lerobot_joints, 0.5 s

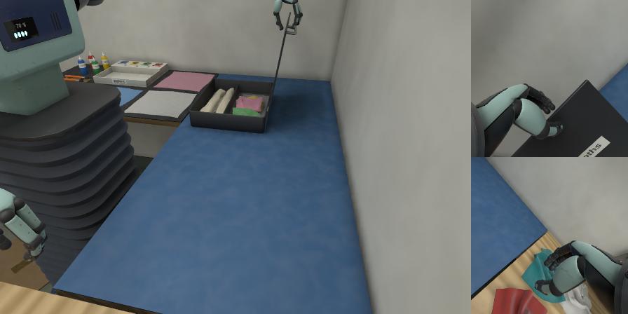R joints -25 94 10 130 72 -50 56, 349 -389 243, 0 0 -100, 100 9 0, 29, tips 12 19 105, 18 60 105, 3 60 105. L joints 55 79 -43 85 89 -64 43, 579 442 358, 14 1 -99, -99 -6 -14, 25, tips 13 -21 104, 17 -57 105, 4 -60 105. Torso joints 359. Base. Camera 662 -528 527, -21 79 -58, 97 25 0
{"right_j1.pos": -25.4, "right_j2.pos": 94.4, "right_j3.pos": 9.6, "right_j4.pos": 129.7, "right_j5.pos": 71.8, "right_j6.pos": -50.3, "right_j7.pos": 56.4, "right_grip.pos": 36, "right_thumb_x.pos": 12.4, "right_thumb_y.pos": 18.6, "right_thumb_z.pos": 104.6, "right_index_x.pos": 17.9, "right_index_y.pos": 60.2, "right_index_z.pos": 105.4, "right_middle_x.pos": 3.4, "right_middle_y.pos": 60.5, "right_middle_z.pos": 105.0, "left_j1.pos": 54.9, "left_j2.pos": 79.4, "left_j3.pos": -43.5, "left_j4.pos": 85.1, "left_j5.pos": 88.6, "left_j6.pos": -63.8, "left_j7.pos": 42.8, "left_grip.pos": 31, "left_thumb_x.pos": 13.0, "left_thumb_y.pos": -21.2, "left_thumb_z.pos": 104.0, "left_index_x.pos": 17.3, "left_index_y.pos": -57.4, "left_index_z.pos": 104.8, "left_middle_x.pos": 3.6, "left_middle_y.pos": -59.6, "left_middle_z.pos": 104.6, "t1.pos": 358.6, "forward.pos": 0.0, "left.pos": 0.0, "turn_left.pos": 0.0}

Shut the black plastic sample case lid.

{"right_j1.pos": -25.3, "right_j2.pos": 94.4, "right_j3.pos": 9.6, "right_j4.pos": 129.7, "right_j5.pos": 71.8, "right_j6.pos": -50.3, "right_j7.pos": 56.4, "right_grip.pos": 36, "right_thumb_x.pos": 12.5, "right_thumb_y.pos": 18.4, "right_thumb_z.pos": 104.6, "right_index_x.pos": 17.9, "right_index_y.pos": 60.2, "right_index_z.pos": 105.4, "right_middle_x.pos": 3.4, "right_middle_y.pos": 60.5, "right_middle_z.pos": 105.0, "left_j1.pos": 53.0, "left_j2.pos": 79.3, "left_j3.pos": -43.6, "left_j4.pos": 86.0, "left_j5.pos": 86.7, "left_j6.pos": -61.7, "left_j7.pos": 43.3, "left_grip.pos": 24, "left_thumb_x.pos": 12.7, "left_thumb_y.pos": -26.2, "left_thumb_z.pos": 103.4, "left_index_x.pos": 17.5, "left_index_y.pos": -54.8, "left_index_z.pos": 104.4, "left_middle_x.pos": 3.6, "left_middle_y.pos": -58.6, "left_middle_z.pos": 104.6, "t1.pos": 358.6, "forward.pos": -0.1, "left.pos": 0.0, "turn_left.pos": 0.0}
